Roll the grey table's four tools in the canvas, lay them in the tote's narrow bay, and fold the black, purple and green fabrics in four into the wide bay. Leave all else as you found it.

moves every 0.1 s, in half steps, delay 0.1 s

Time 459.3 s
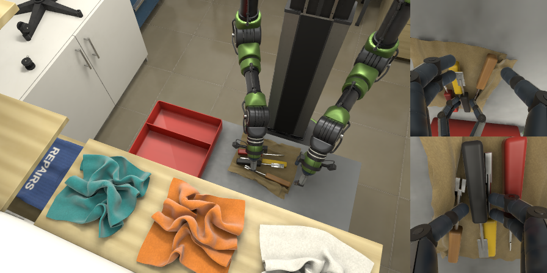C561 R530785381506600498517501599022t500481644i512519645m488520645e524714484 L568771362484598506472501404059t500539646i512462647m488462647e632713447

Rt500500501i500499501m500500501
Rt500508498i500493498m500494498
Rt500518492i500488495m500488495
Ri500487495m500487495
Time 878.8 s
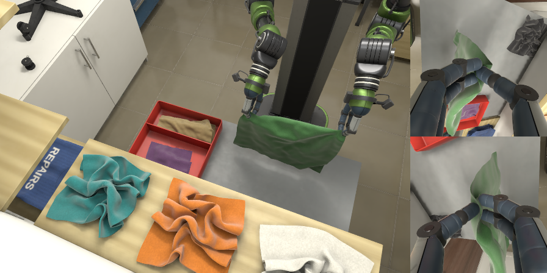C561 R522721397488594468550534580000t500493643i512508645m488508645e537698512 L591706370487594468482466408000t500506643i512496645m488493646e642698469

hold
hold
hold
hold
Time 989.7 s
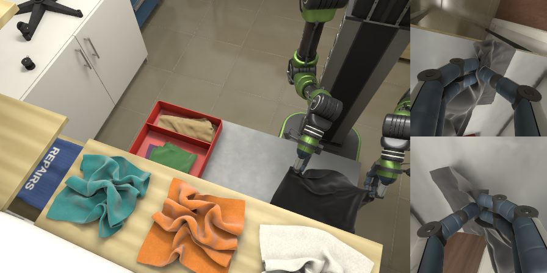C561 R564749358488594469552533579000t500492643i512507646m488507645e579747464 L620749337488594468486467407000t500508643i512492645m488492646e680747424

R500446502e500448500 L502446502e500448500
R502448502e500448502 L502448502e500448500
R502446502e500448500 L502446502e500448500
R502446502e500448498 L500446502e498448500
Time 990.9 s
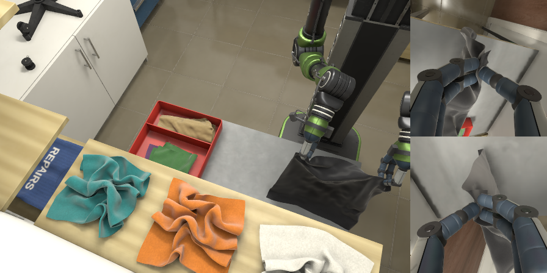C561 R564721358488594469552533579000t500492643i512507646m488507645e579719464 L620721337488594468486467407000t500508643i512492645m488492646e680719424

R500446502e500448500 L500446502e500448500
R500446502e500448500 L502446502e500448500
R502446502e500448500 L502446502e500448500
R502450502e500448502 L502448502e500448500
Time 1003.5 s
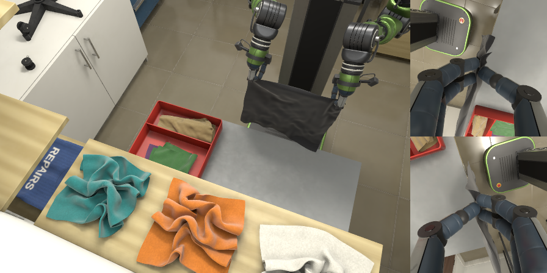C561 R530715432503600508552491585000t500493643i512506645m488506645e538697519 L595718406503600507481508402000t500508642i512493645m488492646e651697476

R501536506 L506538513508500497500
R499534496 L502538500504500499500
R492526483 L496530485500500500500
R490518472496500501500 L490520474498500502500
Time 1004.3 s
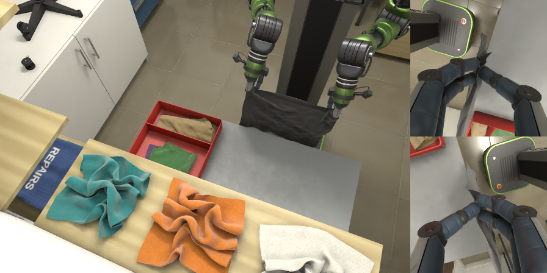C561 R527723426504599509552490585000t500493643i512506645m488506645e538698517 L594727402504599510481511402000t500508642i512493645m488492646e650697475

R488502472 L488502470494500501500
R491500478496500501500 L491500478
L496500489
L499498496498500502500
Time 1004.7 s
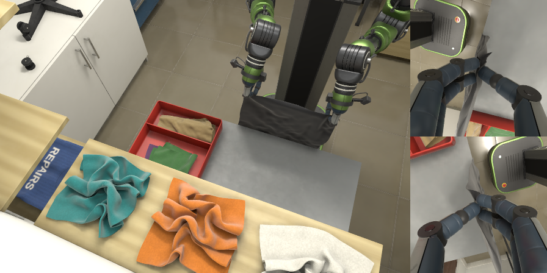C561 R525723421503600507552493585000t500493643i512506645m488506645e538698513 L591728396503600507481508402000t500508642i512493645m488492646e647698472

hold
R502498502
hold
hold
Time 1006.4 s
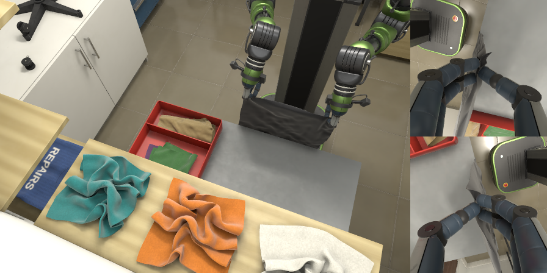C561 R525724419502600506551494586000t500493643i512506645m488506645e538698512 L591729394502600506481506402000t500508642i512493645m488492646e646698471

R487522468493500503500 L490522470494502501500
R489524468493500503500 L490522470493502503500
R489524468492498501500 L488522470
R488526470492498501500 L488522470493502503500
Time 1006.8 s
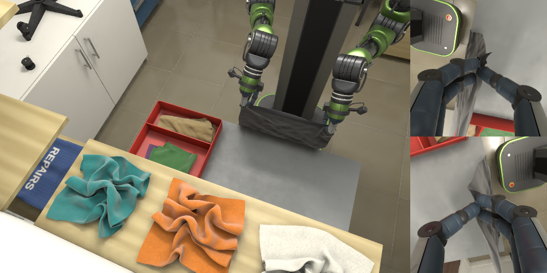C561 R522729413501600503551497586000t500493643i512506645m488506645e538698509 L589733389501600503480503402000t500508642i512493645m488492646e645698470

R488528470493498503500 L490524470493502503500
R488528470493500503500 L490526472
R490530470493500503500 L490528472494500501500
R490532472494498501500 L490528472494500501500
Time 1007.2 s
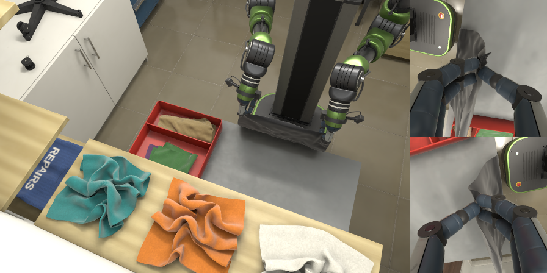C561 R520734407499600499550501586000t500493643i512506645m488506645e538698507 L586738383500600500479500402000t500508642i512493645m488492646e643698468

R490532472493498503500 L492528475493500503500
R488530472 L492528475493500503500
R490530472493500503500 L491530476493502503500
R490530472494500501500 L492530475494502501500
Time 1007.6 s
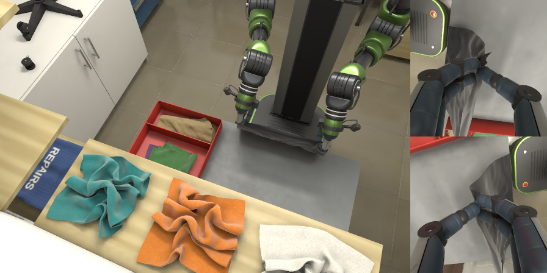C561 R518740402498600496549505587000t500493643i512506645m488506645e538698505 L585743378499600496479496402000t500508642i512493645m488492646e641698466

R490532474494500501500 L490530474494502501500
R490532472493498503500 L490528474493500503500
R490532472493498503500 L490528474493500503500
R490532472493498503500 L492528475493500503500
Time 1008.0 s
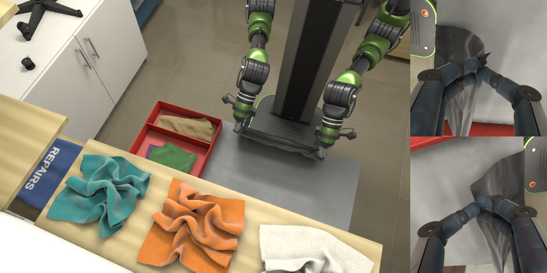C561 R516746397497600492549508587000t500493643i512506645m488506645e538698502 L583748373497600493478493403000t500508642i512493645m488492646e640698464

R490532474493500503500 L492528475
R490532474493500503500 L492530475494500501500
R490532474494500501500 L491530476494500501500
R490532474494500501500 L491530476493502503500
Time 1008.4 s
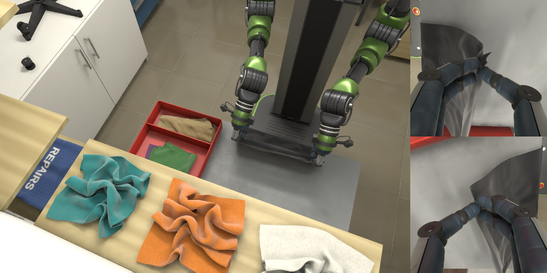C561 R514752391495599489548512587000t500493643i512506645m488506645e537698499 L581754368496599490478489403000t500508642i512493645m488492646e638698461

R490532474493500503500 L492530475493500503500
R490532474493500503500 L492530475493500503500
R492532475493500503500 L491530476493500503500
R492532475492500503500 L491530476493500503500
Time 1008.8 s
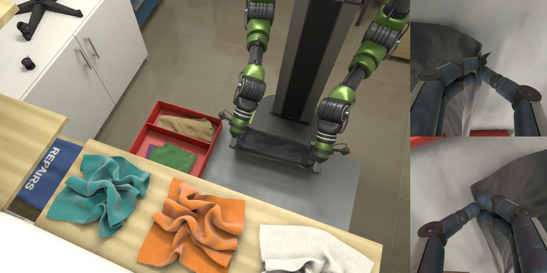C561 R512758386494599486548515586000t500493643i512506645m488506645e536698495 L579760363495599486478486404000t500508642i512493645m488492646e636698458

R490532472 L491530476493500503500
R490532474494500501500 L491530476493500503500
R490532474493500503500 L491530476493500503500
R492532475493500503500 L491530476494500501500
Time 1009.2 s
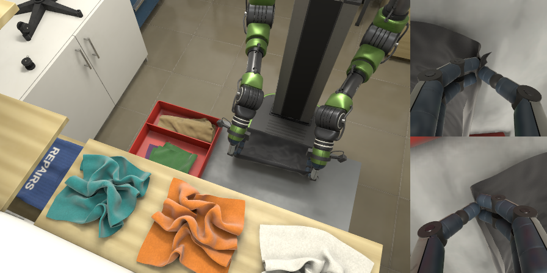C561 R510764381493598482548519586000t500493643i512506645m488506645e536697491 L577765359493598483478482404000t500508643i512493645m488492646e634698455

R492534475493498503500 L491530476494502501500
R492534475494498501500 L491530476494502501500
R490532474494498501500 L492530475492502503500
R490532474493498503500 L491532476
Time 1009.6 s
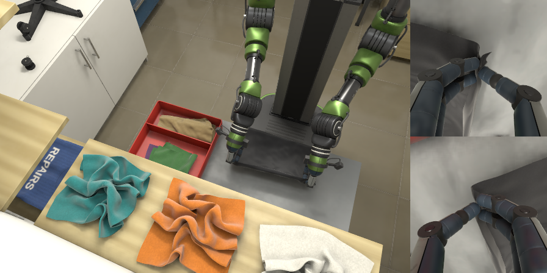C561 R508770376492597478547523585000t500493643i512506645m488506645e535696486 L575771354492598479477478405000t500508643i512493645m488492646e631697451

R490532474 L491530476493502503500
R492534475495498503500 L491530476494502501500
R490532474493498503500 L491530476494502501500
R490532474 L491530476494502501500
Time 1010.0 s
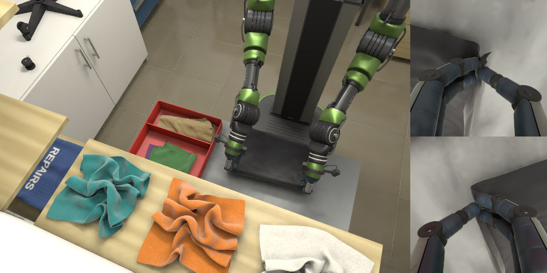C561 R506776371490596476545526585000t500493643i512506645m488506645e534695480 L573777349491597476477474406000t500508643i512493645m488492646e628696447

R490532474493498503500 L491530476493502503500
R490530474 L493530477493502503500
R493526481496498501500 L495524481494502501500
R496518485496500501500 L496518487
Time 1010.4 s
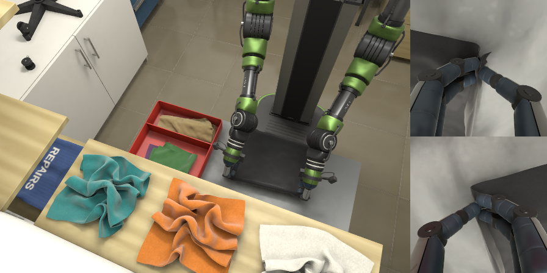C561 R504782366489596472544529585000t500493643i512506645m488506645e532692472 L572783345489596472476471407000t500508643i512493645m488492646e625694441

R499510494
hold
L500498502
hold
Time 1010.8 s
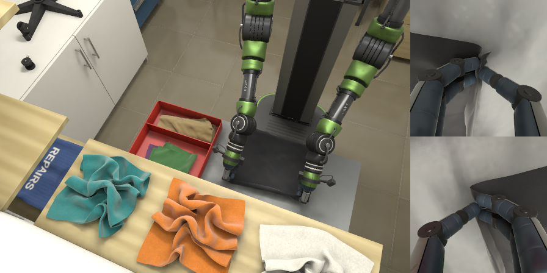C561 R504785364489595471544531584000t500493643i512506645m488506645e531690468 L571784343489595471476470408000t500508643i512493645m488492646e623693438

hold
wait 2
R498496502
hold
hold
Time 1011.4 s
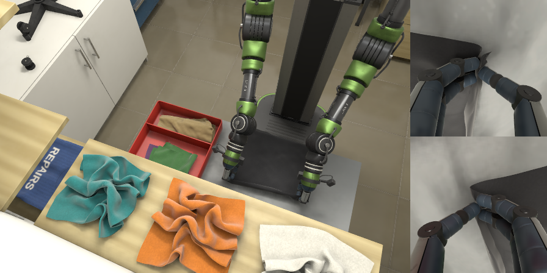C561 R503784364489595471544531584000t500493643i512506645m488506645e531690468 L571784343489595471476470408000t500508643i512493645m488492646e623693438

hold
hold
R500498500 L500498498
R499498496 L501500494
R497500492 L498500490
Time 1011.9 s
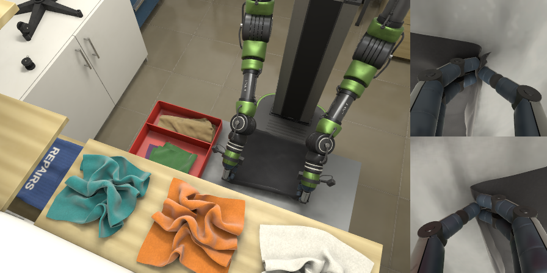C561 R503784364489595471544531584000t500493643i512506645m488506645e531690468 L571784343489595471476470408000t500508643i512493645m488492646e623693438

R496500489 L496500489
R496500489 L494500487
R496500489 L496500487
R496500487 L496500487
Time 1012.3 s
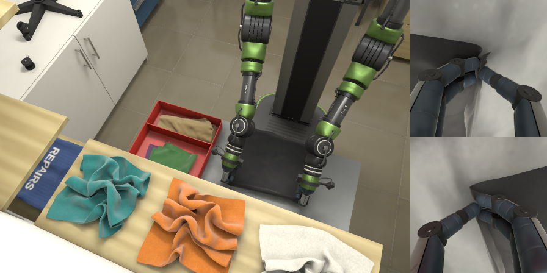C561 R502785362489595471544531584000t500493643i512506645m488506645e530689464 L570785341490595471476470408000t500508643i512493645m488492646e621691435

R496498487 L496498485
R495498491 L496498487
R497498493 L497500492
hold
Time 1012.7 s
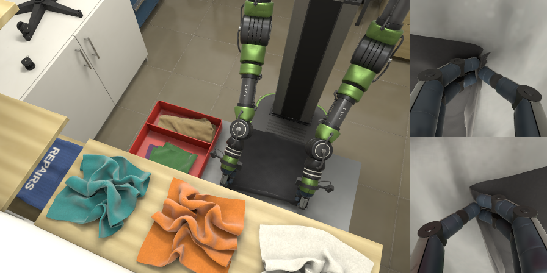C561 R501785360489595471544531584000t500493643i512506645m488506645e529686460 L569785338489595471476470408000t500508643i512493645m488492646e619689431

hold
L502496502
hold
hold
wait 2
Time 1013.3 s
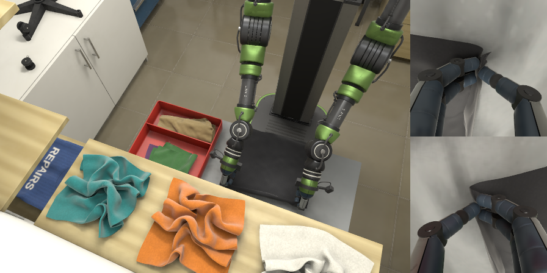C561 R501786359489595471544531584000t500493643i512506645m488506645e529685458 L569786338489595471476470408000t500508643i512493645m488492646e618689430

Rt500503499m500497499 Lt500498500
Rt500499501i500501500m500501500 Lt500502501i500498500m500499499
Rt500495502i500505501m500505501 Lt500506502i500494501m500495500
Rt500494502i500506501m500506501 Lt500507503i500493502m500494501
Rt500494502i500506501m500506501 Lt500506502
Rt500497501m500503501 Lt500503501
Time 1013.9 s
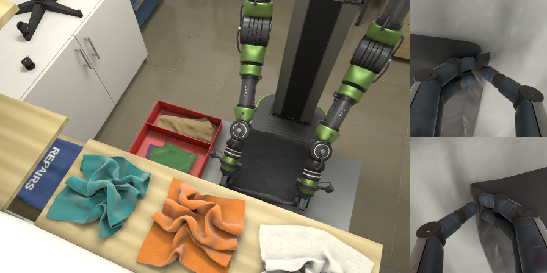C561 R501786359489595471544531584005t500489645i512510646m488510646e529685458 L569786338489595471476470408009t500514645i512488646m488488646e618689430

Rt500496500i500505500m500504500 Lt500504500i500496500m500496500
R500498502 L500498502
Rt500494500i500505500m500506500 L500500500t500505500i500494500m500494500
R500498502i500504500 Lt500504500
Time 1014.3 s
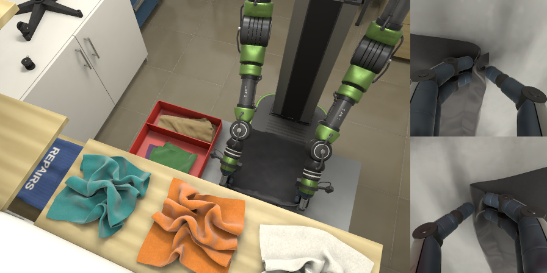C561 R501786359489595471544531584013t500484645i512515646m488514646e529685458 L569786338489595471476470408017t500518645i512484646m488484646e618689430

R500500502t500494500i500506500m500506500 L500500500t500506500i500494500m500494500
L500498500i500496500
R500492502t500493500i500507500m500507500 L500492500t500507500i500493500m500492500
R501478504t500486500i500514500m500514500 L502480502t500514500i500486500m500486500
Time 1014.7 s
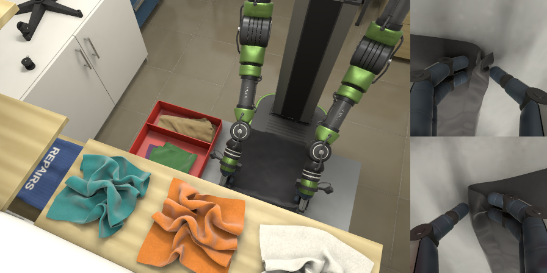C561 R501786359489595471544531584025t500478645i512521646m488520647e528685457 L569786337489595471476470408029t500524645i512478646m488478646e617688429

R502464510t500485500i500515500m500516500 L505466507t500514500i500486500m500486500
R505452521i500512500 L508454515t500510500
R509450534502498500500t500494500 L512452528
R513460546504498499500 L514460542502502500500
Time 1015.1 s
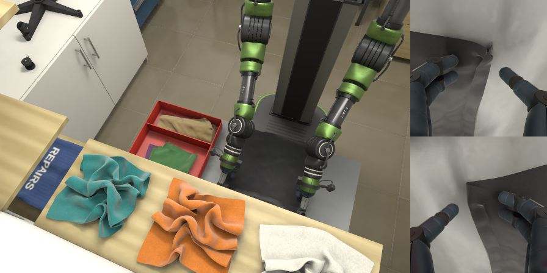C561 R501780361488595471544531584054t500464646i512535646m488535647e530689464 L569781338489595471476470408056t500537646i512464646m488464647e620691433

R516472557504496499500 L518470553504502499500
R517480563504496499500 L520478558504504499500
R517482565 L522482558504504499500
R517484565504498499500 L521484560504502499500
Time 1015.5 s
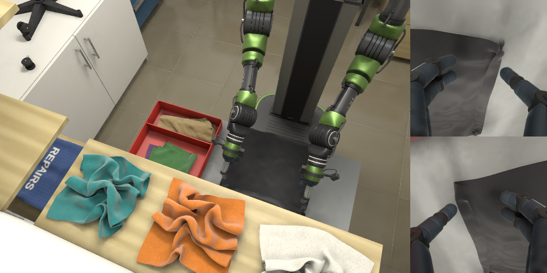C561 R504775370490596473543529586057t500462646i512536646m488537647e533694478 L573775347490596473474472408057t500538646i512463646m488463646e627695444

R517484563504498499500 L521484560505502497500
R517484563504498499500 L521484560
R517486565504498499500 L522486558505502497500
R517490565506498499500 L521490560505502497500
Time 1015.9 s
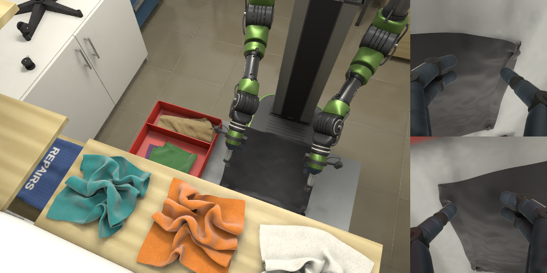C561 R507772382491596475542526587057t500462646i512536646m488537647e535697491 L577773357491597476473474407057t500538646i512463646m488463646e633698454

R517494565506498499500 L521494560507502497500
R517500565506498499500 L521502560507502497500
R517504565507498497500 L521506560507502497500
R517508565508498497500 L521508560507502497500
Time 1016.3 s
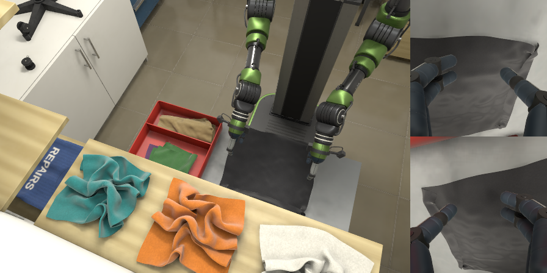C561 R510772393492597479541523588057t500462646i512536646m488537647e537698501 L580772368492598479471478407057t500538646i512463646m488463646e639698462

R515510563508498497500 L521510560507502497500
R515512563508498499500 L521510560508502497500
R517512565508498497500 L521512560508502497500
R517510565507498497500 L521510560508502499500
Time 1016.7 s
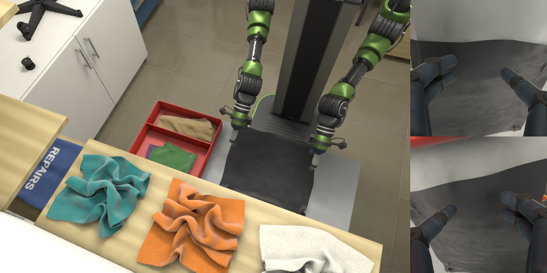C561 R513774404494598483540518590057t500462646i512536646m488537647e539698510 L584774378494598483469482406057t500538646i512463646m488463646e644698469

R517510565507498497500 L521510560507502497500
R517510565508498497500 L521510562507502497500
R516510559 L518508555507502497500
R513508546506498499500 L516508545
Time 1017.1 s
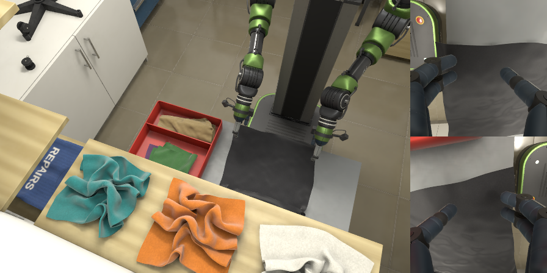C561 R516776416496599488539513591057t500462646i512536646m488537647e540697519 L588776389496599488468487406057t500538646i512463646m488463646e649698475

R509506532 L512506530504500499500
R504502517 L506502515
hold
R500498502
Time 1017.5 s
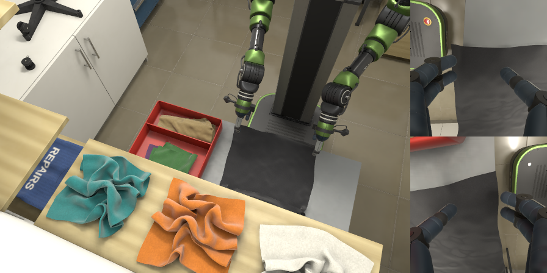C561 R518777421496599490539511592057t500462646i512536646m488537647e541697524 L590777394496599490468489406057t500538646i512463646m488463646e652697478

hold
hold
R499506504 L501506504500502500500
R497514506 L503514508
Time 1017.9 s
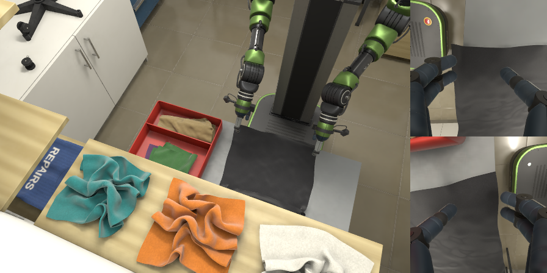C561 R518777421496599490539511592057t500462646i512536646m488537647e541697524 L590777394496599490468489406057t500538646i512463646m488463646e652697478

R495526509498498502500 L504526511498502502500
R492532511496496501500 L506532513496504501500
R492536513496496501500 L506536515496504501500
R492536513496496501500 L506536515496504501500
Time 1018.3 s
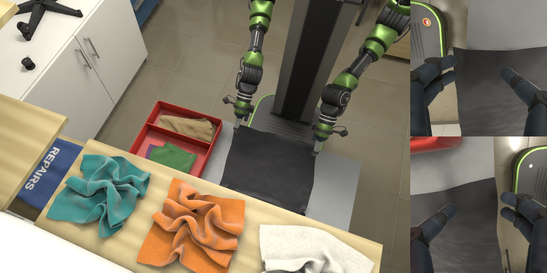C561 R517781422496599489537512592057t500462646i512536646m488537647e542697524 L591782395496599489466488407057t500538646i512463646m488463646e652697478

R494530511 L506530513
R497522508498498502500 L505522509
R497514506 L501514506498502500500
R500510502 L502510502
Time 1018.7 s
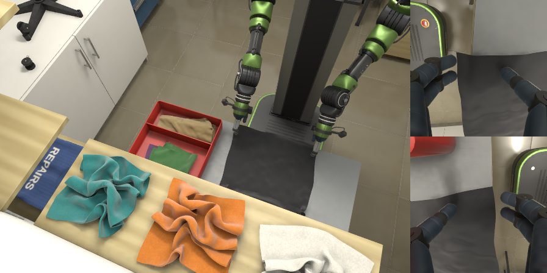C561 R516787424495599487536514592057t500462646i512536646m488537647e542697524 L592787397495599488465487407057t500538646i512463646m488463646e653697478

R500510502 L500510502
R500510502 L500510500
R500512502 L500512502
R500512500 L502512502
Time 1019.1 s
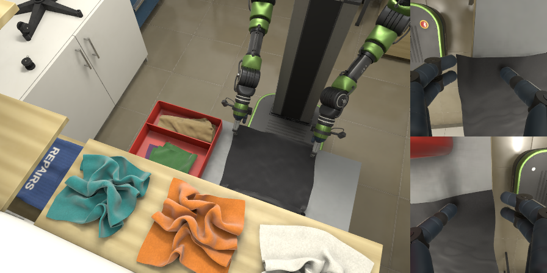C561 R515789424495599487536514592057t500462646i512536646m488537647e542697523 L591789397495599487464486408057t500538646i512463646m488463646e652697478

R502510500 L502510502
R502506502 L502506500
R501502504
R503502508 L502504502
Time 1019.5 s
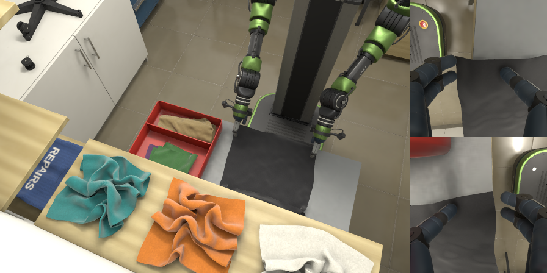C561 R515790424495599487536514592057t500462646i512536646m488537647e542697522 L592790397495599487464486408057t500538645i512463646m488463646e652697477

R504502511
R506502513 L502504502500500502500
R506502513498500500500
R506502513 Lt500501500
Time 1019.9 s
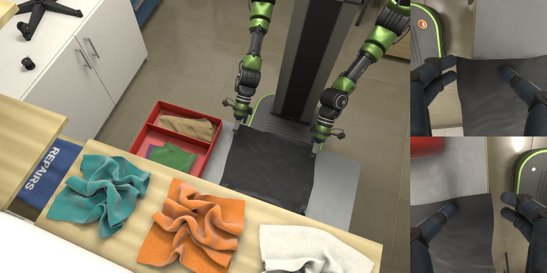C561 R516790426495599486536515592059t500461646i512536646m488537647e542697523 L591790397494599486464485408057t500538645i512463646m488463646e652697477

R506502515 L502502502500500500500
R504502515500500502500t500502499
R504502513
R503500508 L502502502498498500500
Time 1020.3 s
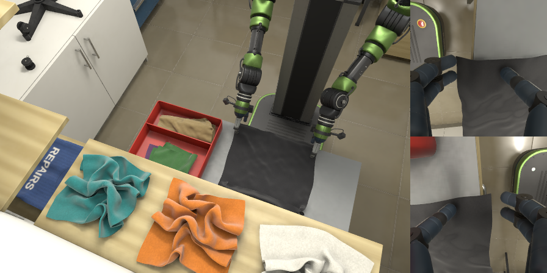C561 R517791428494599485536516592058t500461645i512536646m488537647e542696526 L592790397494599486464484408058t500538645i512463646m488463646e652697478

R501496506496500501500 L503500505494498501500
R499494506489500504500 L504496511490500502500
R499490508481500507500t500500501 L506492515483500506500
R501488508476500509500 L506488517478500509500
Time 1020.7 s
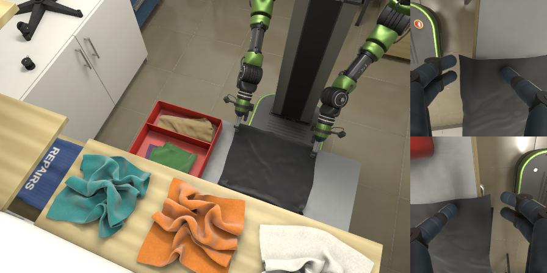C561 R517790429492598482536520591057t500462645i512536646m488537647e543696528 L592790398493598481465480409058t500539645i512463646m488463646e654697479

R501490508477500507500 L506492517478500509500
R503494508481500505500 L504494513481500507500t500499500
R501500506485500506500 L502500510483500506500
R501502506485500506500 L503500507485500506500
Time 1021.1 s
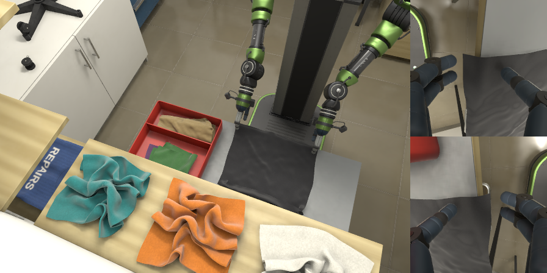C561 R517789430488594469535533588057t500462646i512536646m488537647e543694533 L593789400489595469466467412058t500538645i512463646m488463646e659695481

R501504506485500506500 L503502507485500506500
R503502507483500506500 L503504507483500508500
R503502505481500507500 L503504508481500507500
R505504507476500509500 L503506508478500509500
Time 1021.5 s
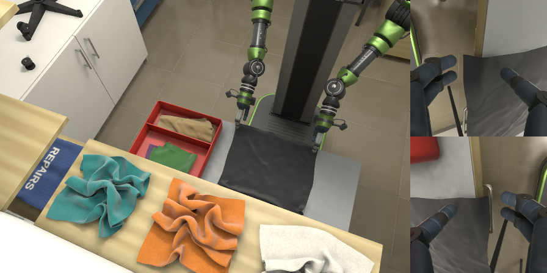C561 R517789431484591461533542584057t500462646i512536646m488537647e543694535 L593789401485591460468458415058t500538645i512463646m488463646e661695482

R505506507475498508500 L503506508475500508500
R505508507472498510500 L503508508472500510500
R505508507470498510500 L501510508472500510500
R505512505470500510500 L501512506472500512500
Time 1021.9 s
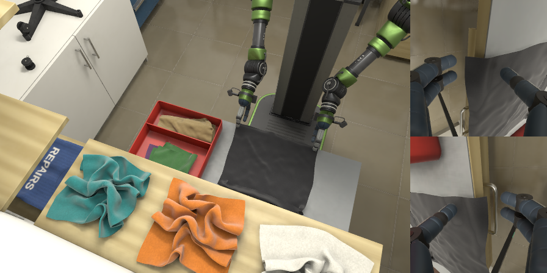C561 R517790432479583448530556577057t500462646i512537646m488537647e542693536 L594790402480582447470443423057t500538645i512463646m488463646e663695479

R503514505472500510500 L501514506472502510500
R500514500476500509500 L500514502476502509500
R498514500483500508500 L498514498483500508500
R501510496489500504500 L498510498489500504500
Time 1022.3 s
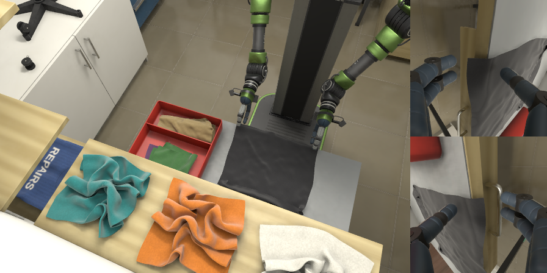C561 R518792432475572435526570567057t500462646i512537646m488537647e540695531 L594793403475572435474430433057t500538645i512463646m488463646e660696474

hold
R500500500
hold
hold
